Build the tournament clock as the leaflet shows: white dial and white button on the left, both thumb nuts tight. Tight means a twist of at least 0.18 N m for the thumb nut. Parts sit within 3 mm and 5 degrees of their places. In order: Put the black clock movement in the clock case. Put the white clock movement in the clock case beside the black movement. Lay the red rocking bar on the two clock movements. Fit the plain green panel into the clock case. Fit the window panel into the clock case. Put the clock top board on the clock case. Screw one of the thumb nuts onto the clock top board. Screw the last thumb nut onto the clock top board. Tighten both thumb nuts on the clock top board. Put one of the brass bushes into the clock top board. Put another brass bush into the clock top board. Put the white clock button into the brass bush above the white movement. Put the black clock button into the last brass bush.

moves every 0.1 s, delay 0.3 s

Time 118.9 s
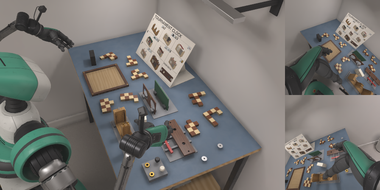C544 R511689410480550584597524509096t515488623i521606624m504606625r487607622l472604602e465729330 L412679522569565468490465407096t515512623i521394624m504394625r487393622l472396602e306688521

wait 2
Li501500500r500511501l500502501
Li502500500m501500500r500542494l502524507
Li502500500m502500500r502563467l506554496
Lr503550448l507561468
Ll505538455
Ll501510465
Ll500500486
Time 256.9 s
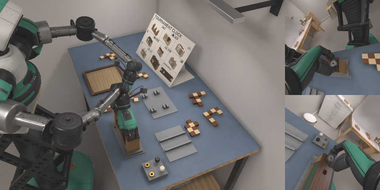C544 R490738435500600500533500406017t515529624i525561626m507560625r490543556l478542551e442670386 L474738479500600500566500575017t516470624i524438625m507437625r489457556l478458551e431670546

R500500500500494500500t500498500i500501500m500502500 L500499498500494500500t500501500i500498500m500498500
R500499500500485500500t500498500i500502499 L500499499500485500500t500501500i500497500m500497500
R500498500500475500500t500497500m500503500e495489482 L500498500500475500500t500501500i500497500m500497500e489494521
R501497500501463500500t500493500i500510499m500510499r500498504l500499503 L499498500500462500500t500506499i500493500m500493500r500501504l501502502
R501496499501454500500t500495500i499508500 L499497500500453499500m500495500l500501503e479486534
R500498499500454500500t500498500m500506500r500498507l501498506e484488463 L498499500500453499500t499504500i500495500r501503504l501502506
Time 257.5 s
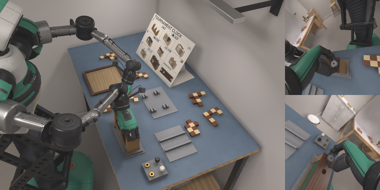C544 R490738435500600500544500410022t515527624i525564626m507562626r490543556l478542551e441669384 L474737478500600501557500582023t516473625i524436625m507435625r489457556l478458551e430670548

R500499499500458499500i499501500l501499503 L499499500500456499500r500501505l500500504e485476520
R501499500500462499500r500500504 L500499501499460500500r500501505e490470511
R500500500501466500500r500500502l500500502 L500500501499466500500t500499500r500500504l500500502
R501499500501470500500r500500502 L499500500500470500500e497479501
R501500499500472500500r500500502 L498500499500471500500r500500502e497498503
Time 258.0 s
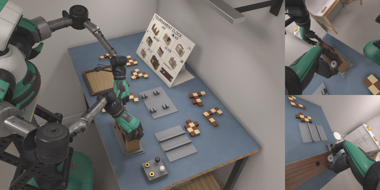C544 R491737435500600499594500465036t515522624i524572626m507572625r490540562l478540556e434663368 L474737478500600501482499598036t515479625i524429625m507429625r490460561l478460556e421661562

R500500500500469500500l500500502 L499500499500468500500l501500501e495518508
R500499500501464500500e488491487 L500499500500463500500e497531506
R501499500501462500500l501500501 L502499501500460499500
R501499500501464500500e496490496 L502499500500462498500l500501501
R501499499501467500500 L501499499501465499500
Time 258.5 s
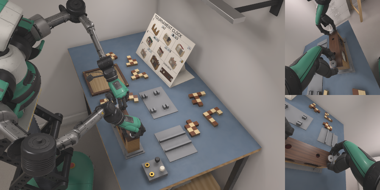C544 R491737435500600499597501524035t515522624i524572626m507572625r490540566l478540558e428661358 L473737478499600500431499572035t515478625i524428625m507429625r490460566l478460559e419656565

R502499500501469500500 L501500500501466500500
R502500500500468500500e501518500 L500501500501466500500
R501500501500466500500e502530502 L500500500501465500500
R500500500500465500500e505532507 L500500500501464500500
R500499500500459500500 L501499500501458500500e519507466
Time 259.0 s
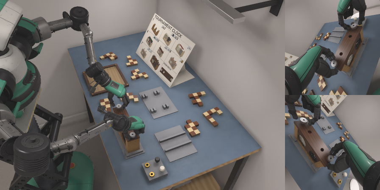C544 R491737435500600499563501578035t515522624i524572626m507572625r490541566l479540559e426658356 L474736478500600499401500513035t515478625i524428625m507429625r490460566l478461560e423665561

R499501500500452500500 L500501500501451501500e520508459
R499500501501448500500 L500500500501448501500e518508456
R499500501500448500500 L499500500501447501500e516496456
R499501502499448500500 L499501501501446501500e514483456
R499501501499448500500 L500501501501447500500e510489461
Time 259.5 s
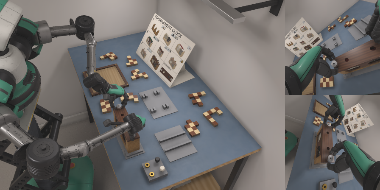C544 R491737435500600499496501600035t515522624i524572626m507572625r490541566l479540559e430671362 L474737478501600498419500442035t515478625i524428625m507429625r490460566l478461560e432670545

R499501501499456500500 L499501500501455501500e506497470
R500501500499467500500 L498502500501467501500e503497480
R500501500498481499500 L499500500500481501500
R500500499498493499500
L499499499500499500500
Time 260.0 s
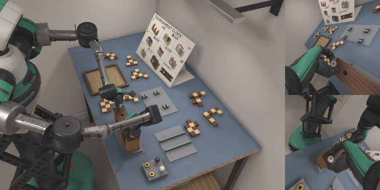C544 R490737436500600502418499557035t515522624i524572626m507572625r490541566l479540559e441673387 L474737478501600500499500400035t515478625i524428625m507429625r490460566l478461560e438667525

hold
hold
hold
R500500501t500502500i500497500m500498500 L501500501t500498500i500502500m499501500
Rt500505500i500494500m500495500 L501500501500501501500t500494500i500505500m499504500
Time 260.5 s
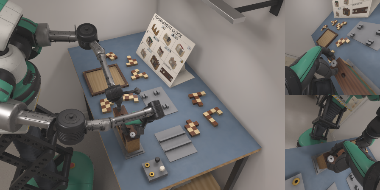C544 R490738436500600500410500543035t515522624i524572626m507572625r490541566l479540559e442673393 L473737478501600500516500401035t515478625i524428625m507429625r490460566l478461560e438666523

R500500500i500494500m500495500 Li500505500e500496499
Rt500505500i500494500m500495500 L499500500t500495500i500505500m500504500
Rt500504500i500494500m500495500 L499500500500501500500t500495500i500505500m500504500
R499500500500501500500t500499500i500494500m500495500 L499500500t500500499i500505500m500504501
R499500500500502500500t500499500i500494500m500495500 L500500500500501500500t500501500i500505500m500504501
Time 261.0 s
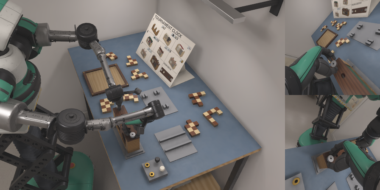C544 R491738436500600500410500543026t515526624i524566626m507567625r490541566l479540559e442673393 L474738478500600500515500401026t515473625i524433625m506432625r490460566l478461560e438666522

R500500500500503500500i500499500m500495500 L500500500500502500500i500505500m500505500
R500500500500503500500i500500499m500495500 L500499500500504500500i500501500m500506500
R500500500500506500500t501503500i500496499m500499500 L500499500500506500500t500495499i499503499m500502499
R501500500500514500500t501510498i499492498m499497498r500500499 L500500500500514500500t500488497i499505498m500504498r500500498l501499498
R501500499500525500500t502515496i498491498m499495497r500500497l500500497e495498473 L500500500500525500500t501485496i499507498m500505497r500500497
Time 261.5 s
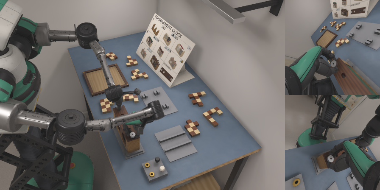C544 R490738436500600500411500546021t514525625i524562626m507560626r490541566l479540559e442673392 L474738479499600500512500401021t515474625i524439626m506438626r490460566l478461560e438665522

R501500498500537500500t502515496i498491497m499493497 L499500500500537500500t500486496r500500497l501500497
R501500498500546500500t503516496i498489497m500493497r500500497 L499500500500547500500t500486496i499507498m500506497r500500497l501500497e496481523
R501499498500551500500t503517495i498488496m500492496r500500497l501501498 L499500501500551501500t500484496i498508498m500507497r500500497
R501499498501552500500l501501498e475492452 L499500501500552501500t500483495i498509497m500508497r500500497l500500498e490480532
R500500498501552499500r500500497l501501498 L499500501500552501500t500481495r500500497l500500498
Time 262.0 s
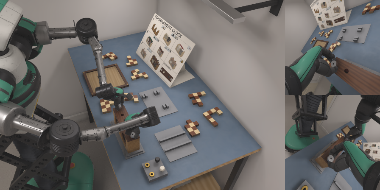C544 R491738436500600499439501580017t514528624i524561626m506559625r490540563l479540557e440673381 L474738478500600500467500406018t516472624i524440626m506439625r490460564l479461557e438662527

R500499498501551499500l500500498e478482467 L498501501500551500500l500500498e484485537
R500499498501544499500t504517495r500501497l500500498 L498501502500544500500r500499497l500499498
R499499499500537500500e491477488 L498501502500537501500m499509496l500499498
R499499499500533500500i497487495r500501498l500501498 L499501502499533501500
R499499499500532500500e498477498 L499501502499532500500i498511496r500499499l500499499e485495522
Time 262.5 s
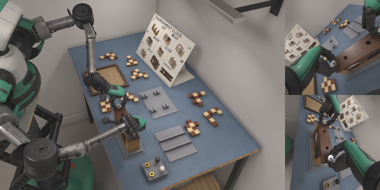C544 R491738436499600500528501596017t514529624i525561626m506559625r490540559l479541554e428668359 L474737478500600501404500472017t516471624i524440626m507439626r490460559l479460553e432652544

R498500500500531500500 L499501502499532500500
R498500500500531500500r500501499 L499501502500531501500e486503519
R498499500499531500500 L499501502500531501500t499482494r499499499l500499499
R499499500499531499500 L499502502500531501500
R499500501499531499500e508504509 L499502503499531501500
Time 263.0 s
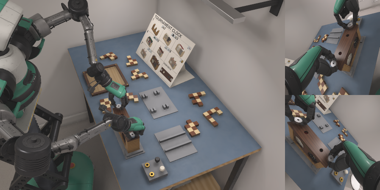C544 R491738435499600501578500563017t513528624i524560626m506559625r490541557l478542551e426657356 L474737478500600500406500533017t517471625i524439626m506439625r490459557l478459552e425649556

R499499501499530500500 L500502503499529501500
R499499501499527500500 L501501503500526501500e502489493
R499499501499524500500 L501501502500523500500e500513505
R498499501499522500500 L500501501499522500500e497531514
R498499501499522500500 L500500501499522501500e497537513
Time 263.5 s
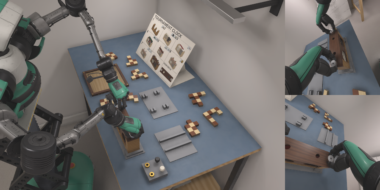C544 R491738435500600501599500512017t514528624i524560626m506559625r490542556l478542551e428659359 L473737478500600501438500579017t515470624i524439625m506438626r490458556l478458551e422644558

R498500501499526500500 L500500500500527501500e499545508
R498499501500536500500 L500500500500537501500e502550500
R498500502500545501500 L500500501499545501500i498509497r500499499
R498500502499549501500 L501500501499550501500
R498499502499548501500e515511539 L501499500499548500500
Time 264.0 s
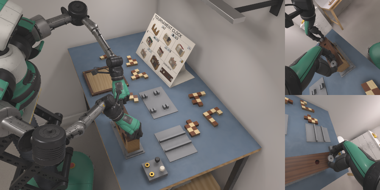C544 R491738435500600501594500466017t514528624i524560626m506559625r490542556l478542551e434661367 L474738478501600501480499598017t515471624i524440625m506439625r490458556l478458551e421658562

R498499502499539500500 L501499500499539500500
R499499502499527500500 L501499500500527501500
R499499502499514501500 L501499499501514501500
L500499499
R499500502500500500500
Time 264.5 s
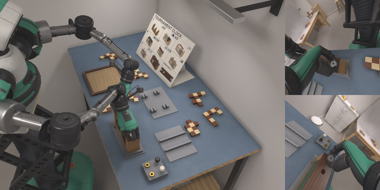C544 R490738435501600500542500409017t514528624i524560626m506559625r490542556l478542551e441666384 L474738479501600499556500583017t515471624i524440625m506439625r490457556l478458551e429671551

hold
hold
Rt503511497i498491497m500495498 Lt500488497i499506498m500506498
R500499501500498500500t501503500i500498500m500499500 L501499499500498500500t500497500i500501500m500501500
R500499501500496500500t500499500i500501500m500501500 L501499499500497499500t500501500i500499500m500499500
R500499501500494501500t500499500i500501500m500501500 L500499500500494499500t500501500i500499500m500499500
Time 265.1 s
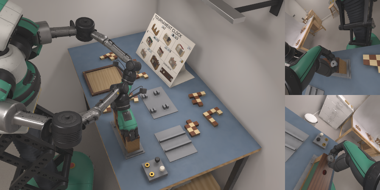C544 R490738435501600500535500406017t514528624i524561626m506559625r490542556l478542551e442668386 L473738479500600500563500578017t515471624i524440625m506439625r490457556l478458551e431672547

R500499501500486501500t500498499i500501499m500502499 L500499500500485500500t500501499i500498499m500498499e495495512
R501498501500475500500t500497500i500502500m500502500 L500498500500475501500t500502500i500498500m500498500
R501497500500463499500t500494500i500508499m500509500r500499502l500499501e491487472 L500498501500463500500t500506500i500491500m500493500r500501502l500501501
R500497499500455499500i500511499m500512500r500499504l500498504 L499498501500453499500i499490500m500492500r500502506l501503503
R499498499500455500500t501498500i499507499m500509499l500499503e484488465 L498498500500453500500t500503500i499493500r500501504l501502506e480484528
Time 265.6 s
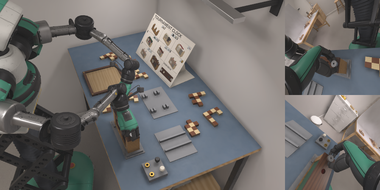C544 R490738435500600500550500413022t514526624i525564626m507562625r490542556l478542551e441667384 L474738478500600500549500587022t515474624i524437625m506436625r490457556l478458551e429671550

R500499499500458500500i499502500m500503500r500499506l501499505 L499499500499458500500r500501503l501501504e487475517
R501499500500462500500m500499500l501499504 L500500500500462499500r500501505l500500502
R501500500501467500500r500499505l501499504 L500500500500466500500l500500502
R501500499501470500500i500499500r500500502l500500502 L499500501500469500500r500500504e499476499
R501500499500471500500r500500501e487495482 L499500501500470500500
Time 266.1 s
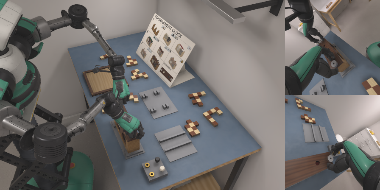C544 R491737435500600500596500473036t515522624i524573625m507573625r490540562l479540556e435661368 L474737479500600501473499596036t515479625i523428625m506428625r490459561l478460556e421663563

R500500500500469500500 L499500500500469500500l500500502
R501499500501466500500 L500500500500465500500
R500500500501464500500e492489491 L501499500500463499500
R501500499501466500500 L501499499500464499500l501501501
R502499499501469500500 L501499499501467499500e512508486
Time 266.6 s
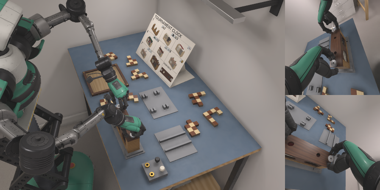C544 R491737435499600499595501531035t515522624i524572625m507572625r490540566l479539559e428659358 L473737479499600500424499565036t515479625i523428625m506428625r490460566l478460558e420654564

R502498500500470500500 L501499500501468499500
R501499500500469500500e500519499 L500500500501467500500
R500501500500466500500e500535499 L500501500501465500500
R500501499500464500500e501539503 L500500500501464500500
R500501500500460500500 L500500500501459500500e518508468
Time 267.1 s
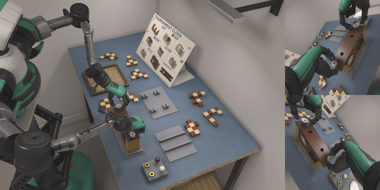C544 R491737436500600499560501580035t515522624i524572625m507572625r490540566l479539559e426655357 L474737479500600500400500508036t515479625i523428625m506428625r490460566l479461560e424659559

R500501500500454500500 L500500500500453500500
R500499502501449500500 L500500500500449501500e516515460
R499500502500448500500 L500500500501447501500e514511459
R499500502500448500500 L499500500501447501500e512498458
R499501501499448500500 L499501500501447501500e508499464
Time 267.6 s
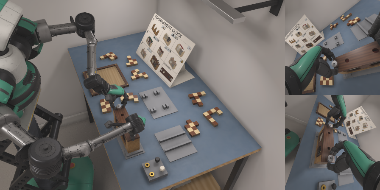C544 R491737435500600500489500599035t515522624i524572625m507572625r490540566l479539559e430671362 L474737478501600499422500437036t515479625i523428625m506428625r490460566l479461560e433664544

R499501501499454499500 L499501500501453501500e505502471
R499502500498464499500 L498502500500464501500e504502478
R499501499498478500500 L499501500500479500500
R500500499498491500500 L500500499500492500500
hold
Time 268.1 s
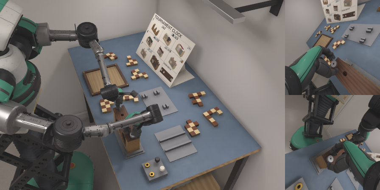C544 R490738436500600502416499554035t515522624i524572625m507572625r490540566l479539559e441674387 L474738479500600500503500400036t515479625i523428625m506428625r490460566l479461560e438666525

hold
hold
hold
Lt500499500i500501500
R500499500t500504500i500495500m500496500 L499499500t500495500i500505500m500505500
R500499500500501499500 Lt500495500i500505500
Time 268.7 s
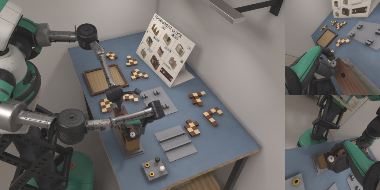C544 R490738436500600500409500542035t515522624i524572625m507572625r490540566l479539559e442673394 L474738478500600500515500401036t515479625i523428625m506428625r490460566l479461560e438667522

Rt500504500i500495500m500496500 L499499500t500495500i500505500m500505500
Rt500503500i500495500m500496500 Lt500495500i500505500m500505500
Rt500503500i500495500m500496500 Lt499496500i500505500m500505500
R500499500500501500500t500499500i500495500m500496500 L500499501500501500500t499500500i500506500m500505500
R500499501500502500500t500498500i500495500m500496500 L500500501500502500500i500506500m500505500
R500500500500502500500i500500499m500496500 L500500500500502500500t500494498i500502499m500502499
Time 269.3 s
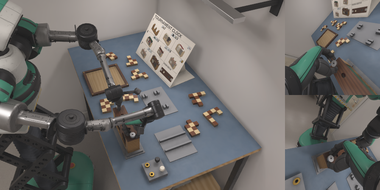C544 R491738436500600500410501543025t515526624i524566625m507567625r490540566l479539559e442673393 L473738478500600500515500401024t516473625i523434626m506434625r490460566l479461560e438667523

R500500500500503500500i500500499m500496500 L499500499500503500500t501486496i499503498m500503498r500500498l500499498
R500500500500506500500m500495500 L499500499500506500500t502479494i499506497m500506497r500500497l501500497
R501500500500515500500t500505499i499497500m500499499e497497484 L500500500500515500500i499508497l501500497
R501500499500525500500t501512498i499494499m499496498r500501498l500500498 L500499501500525500500m500507497r500500497l501500497
R501499499500537500500t502518495i498491497m499493496r500500497 L499499501500537501500m500508497r500500497e498485516
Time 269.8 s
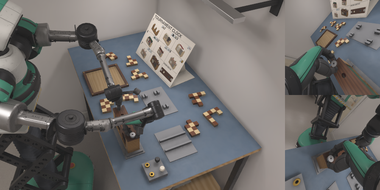C544 R491738436500600500411500546022t515525624i524563625m507561625r490540566l479539559e442673392 L473738478500600500512500401019t515472624i524438625m506438625r490460565l479461559e438666523

R501499499500546500500i498490497m499492496l501500497 L499500501500546501500t500482495l500500498
R501499499501551500500t502516496i498489497m500492497r500500497 L499500502500550500500r500500497l500500498e493480529
R501499499501552499500r500500497l501501498 L499500502500551500500
R500499498501552499500l500501498e475488458 L499500502500552500500r500499497l500499498e487482535
R500499499501551499500r500500497l500500498 L499501502500551501500
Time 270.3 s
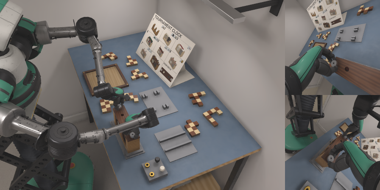C544 R491738436500600498447501585017t514529624i524562625m506560624r490540563l479539557e438673376 L473738478499600500459500409018t516470624i524438625m507438625r490460561l479461555e437661530

R500499499501545500500l500500498e485478478 L499501501500545501500
R500499499501537500500 L499501501500537500500r500499499l500499499e485492528
R500499499500534500500t503516495i498489496r499501498l500501498e496475495 L499501501499534500500
R500499499500533499500 L499501501499533501500
R499500500500532500500 L499501501499533501500m499509496r499499499l500499499
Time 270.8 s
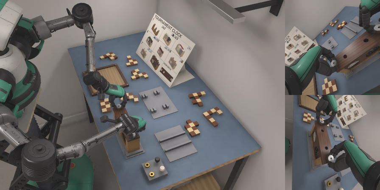C544 R491738436499600499535501594017t514529624i524562626m506560625r491540559l479540554e427666357 L473738478500600501403500477018t517470624i524437625m507438625r490459557l479460552e430653548

R499500500500532500500r500501499l500501499 L499501501499532500500e488492514
R500500500500533500500 L499501501500533500500
R500499499500534500500e505504505 L499502501500534501500
R499499499500534500500t505516496r500502499 L498502501499534502500
R500499500500530500500 L499501502499529501500e502475485
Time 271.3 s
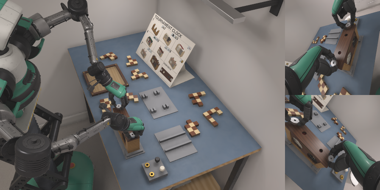C544 R491738435499600499582501557017t513529624i525561625m506560625r490541557l478541552e426659356 L473737478500600500408500538017t516469624i524437625m506437625r490458556l478458551e424648558

R500499500500524500500 L501501502500522500500t500485495i498509497r500499500e502490492
R499499500499519500500m500494498 L501501501500519500500
R499499501499518500500t502511497i498492498m500497499 L500501500499518500500e497530518
R499500501500518500500e505501506 L500500500499518501500e496539520
R499500501500519500500t502512497i497491497m500496498 L500500500500520501500e496541516
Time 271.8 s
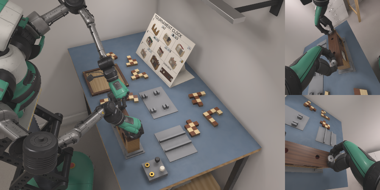C544 R491738435499600501600501505017t515528624i525561625m506559625r490543556l478542551e429661360 L473738478500600501442500581017t516469624i524437625m506437625r490458556l478458551e423639555

R499500500500529501500t503514496i497490496m500494497e514503522 L500500499500530500500e499548508
R499500501500539501500t504516495i498489496m500493497 L500500499499540500500e504547498
R499500501499545500500t504517495 L500500500499546501500
R499500501499548500500i498489496 L500500500499549501500
R498500501500543501500e512511534 L500499499499544500500
